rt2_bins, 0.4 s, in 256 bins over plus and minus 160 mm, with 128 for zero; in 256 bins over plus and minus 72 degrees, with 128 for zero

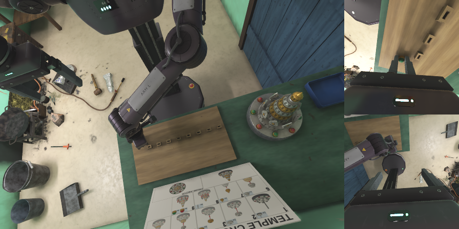R 363 -202 456, 0 0 -100, 0 -100 0, 110. L 438 -145 26, 3 -13 -99, 97 26 0, 17. Base. Camera 640 101 778, -35 -10 -93, 23 95 -19

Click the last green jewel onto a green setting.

0 128 128 128 128 128 128 0 128 129 133 128 128 128 254 128 128 128
